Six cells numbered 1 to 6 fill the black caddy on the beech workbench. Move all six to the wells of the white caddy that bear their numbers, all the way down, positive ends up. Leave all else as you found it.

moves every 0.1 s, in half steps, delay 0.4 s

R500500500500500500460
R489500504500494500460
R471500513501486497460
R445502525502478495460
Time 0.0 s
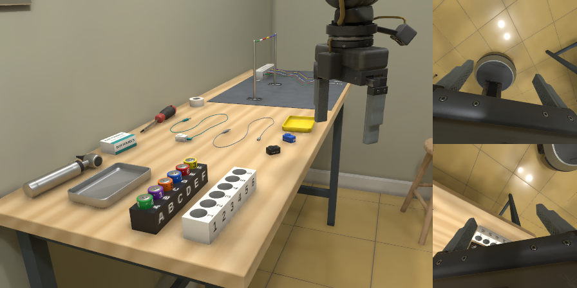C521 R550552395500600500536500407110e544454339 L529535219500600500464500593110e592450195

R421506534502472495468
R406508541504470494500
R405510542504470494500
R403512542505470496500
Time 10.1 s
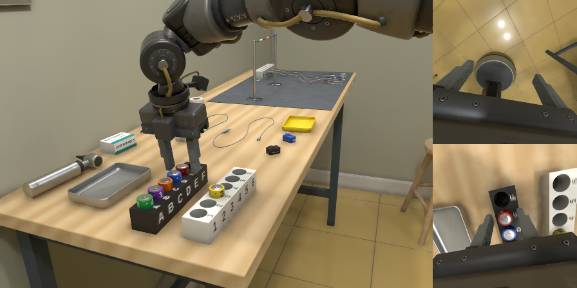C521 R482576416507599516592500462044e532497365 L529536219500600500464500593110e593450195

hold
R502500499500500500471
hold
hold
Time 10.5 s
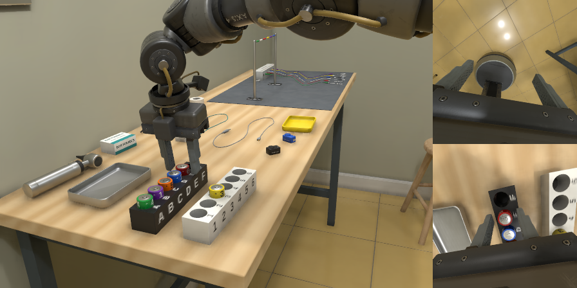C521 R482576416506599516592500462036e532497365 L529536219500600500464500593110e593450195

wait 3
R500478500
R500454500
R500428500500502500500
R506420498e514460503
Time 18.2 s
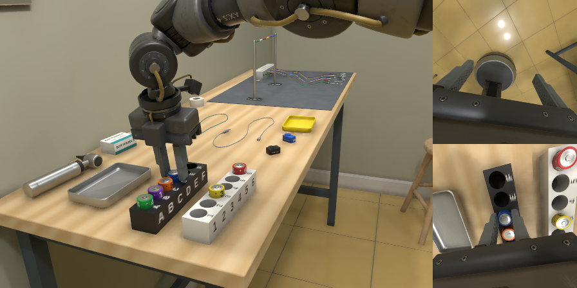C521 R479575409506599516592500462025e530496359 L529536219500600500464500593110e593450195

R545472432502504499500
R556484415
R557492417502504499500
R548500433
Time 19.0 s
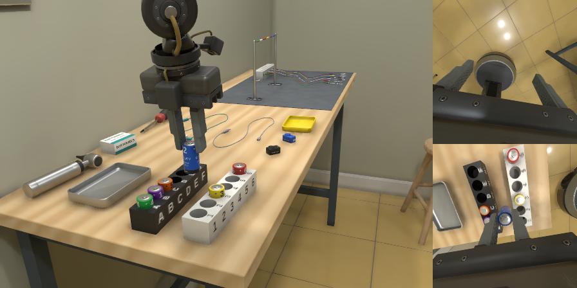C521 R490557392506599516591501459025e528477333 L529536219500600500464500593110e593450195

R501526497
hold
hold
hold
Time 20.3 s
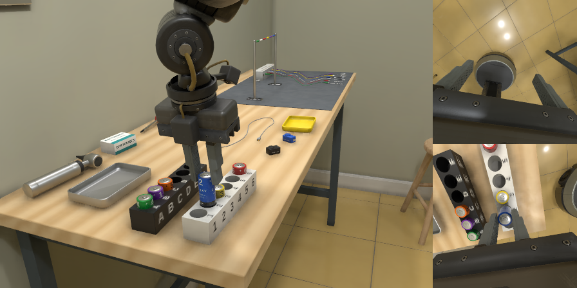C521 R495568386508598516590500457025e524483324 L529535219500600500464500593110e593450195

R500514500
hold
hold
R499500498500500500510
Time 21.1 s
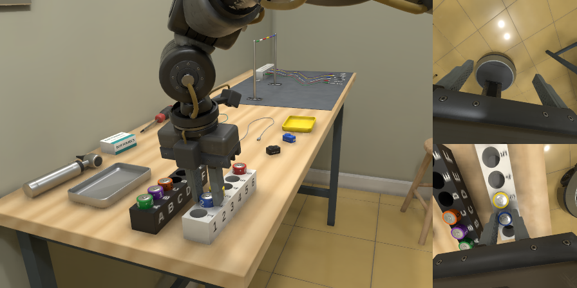C521 R495576386508598516590500456025e522488324 L529535219500600500464500593110e593450195

hold
R501476502500500500509
R494454507500498500500
R472450523500496500500
R450462544500496500500
R430484560498496501500
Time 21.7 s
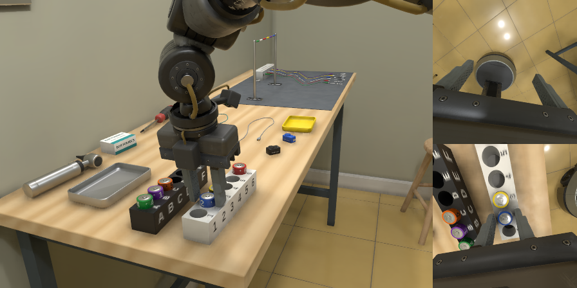C521 R495576386508598516590500457035e522488324 L529536219500600500464500593110e593450195

R422502565498496501500
R438514553500496500500
R459516534501496502500
R480510514
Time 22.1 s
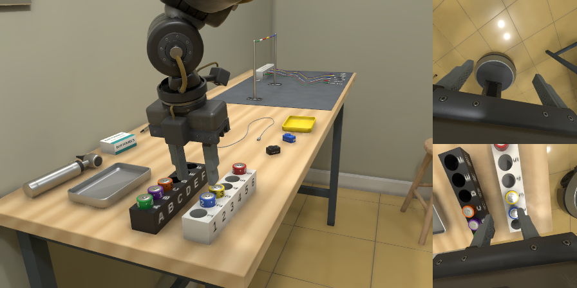C521 R490568390508598516591500458044e525484332 L529535219500600500464500593110e593450195

hold
hold
hold
hold
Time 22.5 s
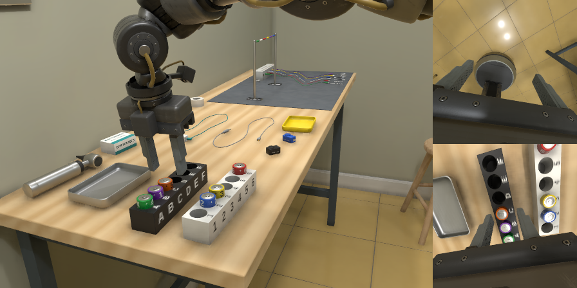C521 R477569401508599515592499461044e528492354 L529536219500600500464500593110e593450195

R500518500
R502534499
R502534499
R499522498
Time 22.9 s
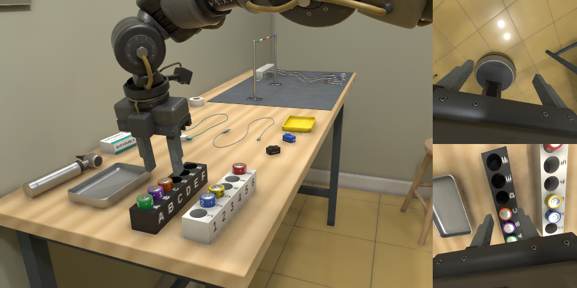C521 R476570401507599516592500461044e528493356 L529535219500600500464500593110e593450195

R499510498
hold
hold
R500500500500500500460
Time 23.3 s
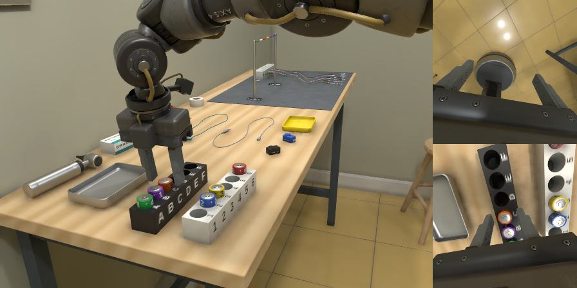C521 R476575401507599516592500461044e527496355 L529536219500600500464500593110e593450195

R500500500500500500460
R501500502500500500460
R502500499500500500473
hold
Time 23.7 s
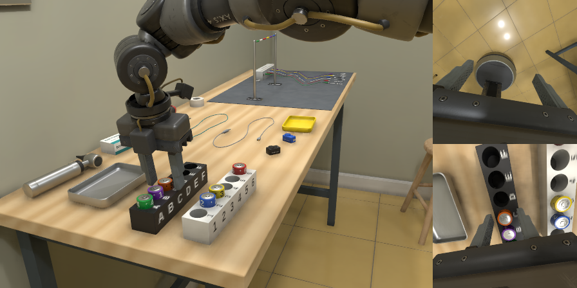C521 R476576401507599515592500461044e527497355 L529535219500600500464500593110e593450195

hold
hold
R500478500
R500452500
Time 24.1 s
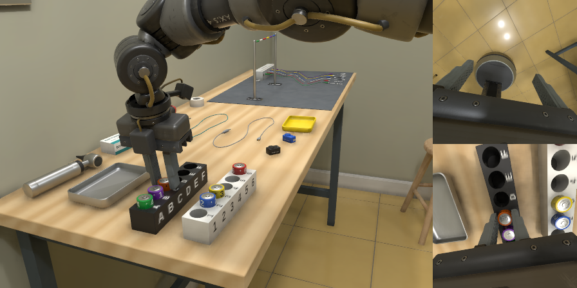C521 R476576401507599515592500462025e527497355 L529536219500600500464500593110e593450195

R502428499502502499500
R506420500e515458505
R520430503500502500500e514456497
R539452507500502500500e508456480
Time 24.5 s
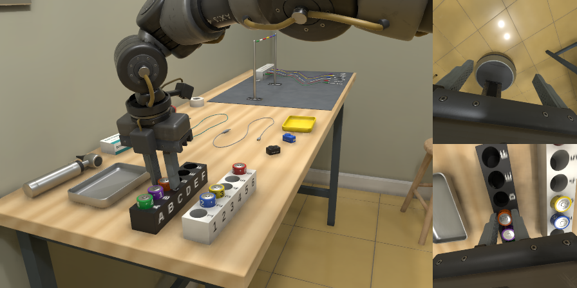C521 R476575401507599515592500461025e527496355 L529536219500600500464500593110e593450195

R560476512
R576490515500502500500
R585496516
R583496516501504497500
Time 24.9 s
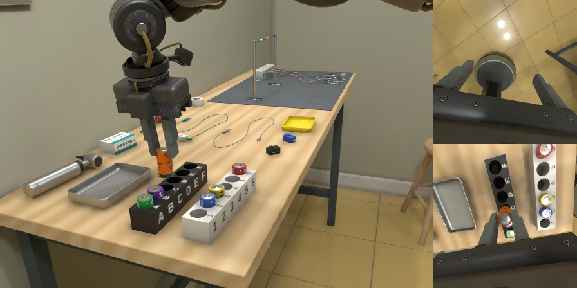C521 R478561401507598516592500461025e530487355 L529536219500600500464500593110e593450195

R575498517501504497500
R558502513
R540516509
R523530504500502500500
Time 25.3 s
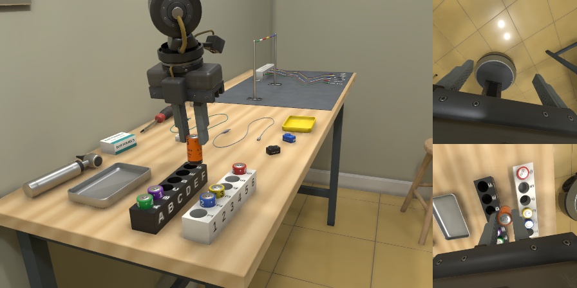C521 R492557404506599516591501459025e529480345 L529536219500600500464500593110e593450195

R511540500
R504540500
R500526500
R500508500
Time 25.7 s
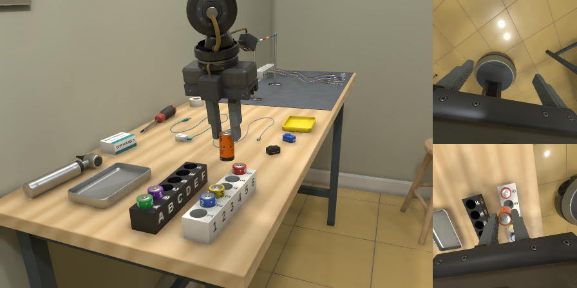C521 R504558407507598516591500458025e528480341 L529535219500600500464500593110e593450195

hold
hold
hold
R499504498
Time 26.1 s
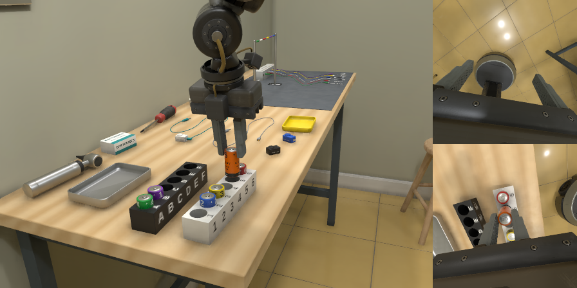C521 R506566408507598516590500457025e526484341 L529536219500600500464500593110e593450195

R501510497
R501516497
R501520497
R500528500
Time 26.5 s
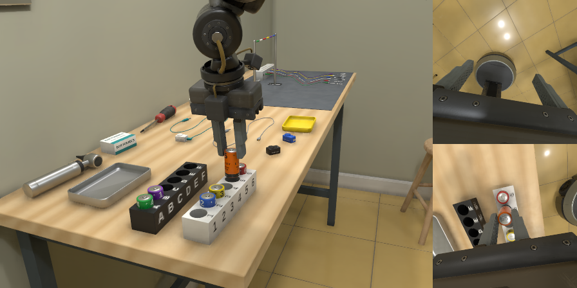C521 R506566408507598516590500457025e526484341 L529535219500600500464500593110e593450195

R500534500
R500532500
R502526499
R502514499
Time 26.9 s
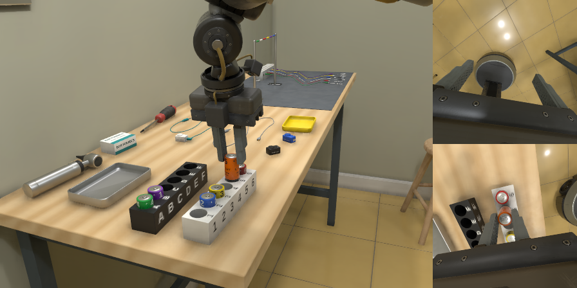C521 R506569407507598516590500457025e525486340 L529535219500600500464500593110e593450195

hold
hold
R500500500500502500510
hold
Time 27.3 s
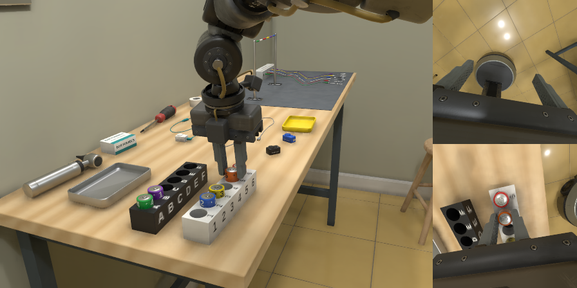C521 R506576407507598516590500457025e524490341 L529536219500600500464500593110e593450195

R500500500500500500500
hold
hold
hold
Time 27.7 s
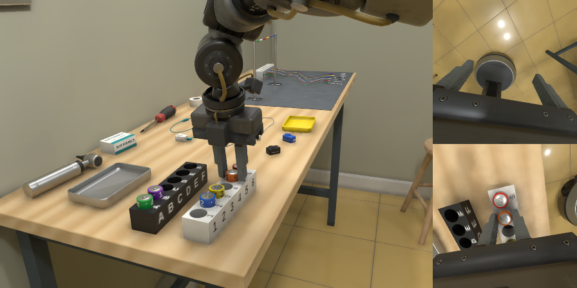C521 R506576407507598516590500456034e524491341 L529535219500600500464500593110e593450195

R499476498500500500509
R495454498500498500500
R479448491
R460460483500498500500
R435478473500498500500
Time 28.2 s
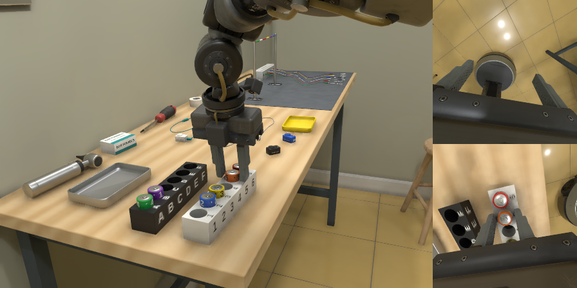C521 R506576407507598516590500457035e524491341 L529536219500600500464500593110e593450195

R420494468499496498500
R412500464
R412500464500498500500
R422502467501498502500
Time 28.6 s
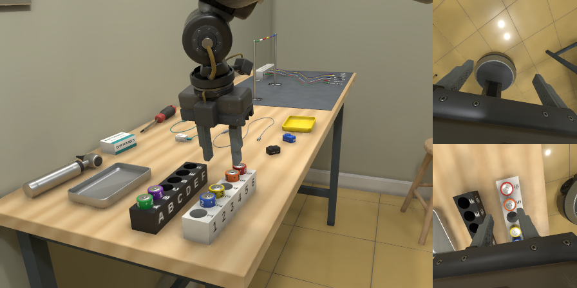C521 R500567405507598516591500458044e526485340 L529535219500600500464500593110e593450195

R435508473501496502500
R453514481
R470518488
hold
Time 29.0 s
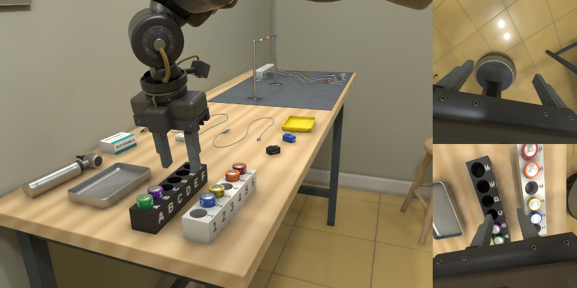C521 R482567397508598516592499460044e526487345 L529536219500600500464500593110e593450195

R497504497
hold
hold
hold
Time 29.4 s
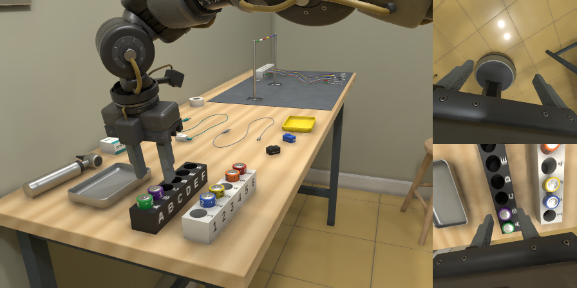C521 R473570394507598516592499461044e526492350 L529536219500600500464500593110e593450195

R501516502498498501500
R501532502
R501534502
R497522499
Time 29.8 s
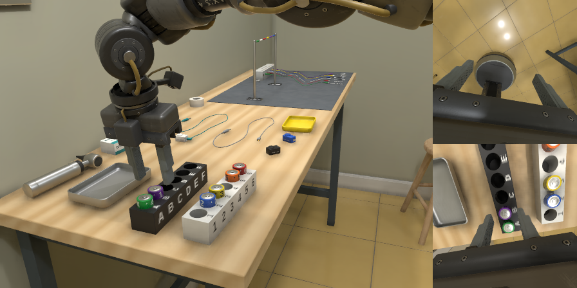C521 R473570393507598516592500461044e526493350 L529535219500600500464500593110e593450195

R499510498
hold
hold
R500500500500500500460
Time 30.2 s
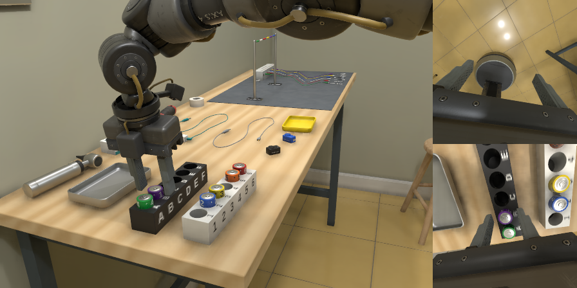C521 R473575394507599516592500462044e526496350 L529536219500600500464500593110e593450195

R500500500500500500460
R500500500500500500460
R502498499500500500471
hold
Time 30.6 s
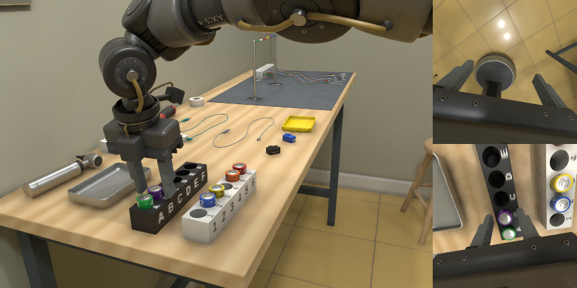C521 R473576394507599516592500462044e525497350 L529535219500600500464500593110e593450195

R500498500
hold
hold
hold
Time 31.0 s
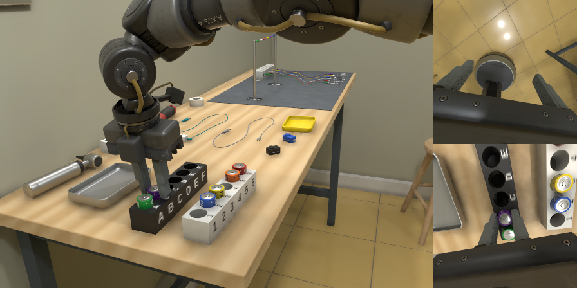C521 R473576394507599516592500462025e525497350 L529536219500600500464500593110e593450195

R502478499
R502452499
R501428497500502500500e512464508
R508422493e513458501
R531434476500502500500
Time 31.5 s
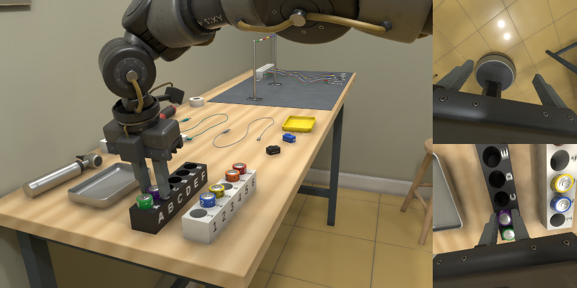C521 R473576394507599515592500462025e525497350 L529536219500600500464500593110e593450195

R557452453499504498500
R576468436502504499500
R581486432502504499500
R562510449
